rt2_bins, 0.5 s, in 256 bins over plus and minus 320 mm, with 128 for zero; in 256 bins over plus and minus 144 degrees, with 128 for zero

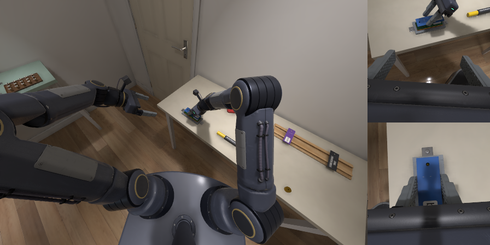R 568 39 51, 32 48 -82, 83 -55 0, 39. L 420 237 233, 43 -61 -67, -81 -58 1, 110. Base. Camera 43 12 683, 56 8 -83, 15 -99 0

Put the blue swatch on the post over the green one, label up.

0 128 129 125 128 128 128 173 128 128 128 128 128 128 0 128 128 128
